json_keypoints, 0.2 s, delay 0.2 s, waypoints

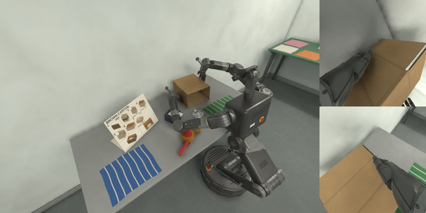R 595 5 1022, 25 55 -80, 27 -83 -49, 28, tips 55 104 75, 26 141 100, 4 153 102, -18 145 98, -39 121 87. L 609 146 910, 10 -99 -4, -37 -7 93, 28, tips 56 -104 74, 26 -141 101, 5 -153 102, -18 -144 98, -40 -123 85. Base. Camera -389 914 1876, 67 -33 -67, -50 -86 -8
{"right": {"points": [565.0, -61.3, 1118.1, 588.1, 24.6, 1034.0, 601.3, -15.5, 1010.6], "thumb": [55.0, 103.8, 74.5], "index": [26.3, 141.1, 100.1], "middle": [3.6, 153.0, 102.3], "ring": [-18.0, 144.7, 97.8], "little": [-39.5, 121.4, 87.3]}, "left": {"points": [596.9, 265.1, 914.5, 600.0, 144.1, 932.1, 617.7, 147.6, 887.6], "thumb": [55.8, -103.6, 74.0], "index": [26.2, -140.5, 100.7], "middle": [4.5, -152.6, 102.0], "ring": [-17.8, -144.2, 98.0], "little": [-40.0, -122.8, 84.6]}, "base": [0.0, 0.0, 0.000]}

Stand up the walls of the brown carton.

{"right": {"points": [566.9, -42.6, 1115.6, 590.6, 41.9, 1030.5, 603.7, 2.5, 1008.1], "thumb": [55.1, 103.7, 74.5], "index": [26.9, 143.1, 97.3], "middle": [3.8, 151.5, 103.7], "ring": [-18.5, 142.6, 99.8], "little": [-39.3, 122.3, 85.4]}, "left": {"points": [597.6, 261.7, 910.2, 599.5, 140.9, 930.5, 617.1, 143.4, 885.1], "thumb": [55.8, -103.6, 73.9], "index": [27.1, -143.0, 97.3], "middle": [1.6, -153.2, 101.6], "ring": [-17.8, -142.6, 99.5]}}
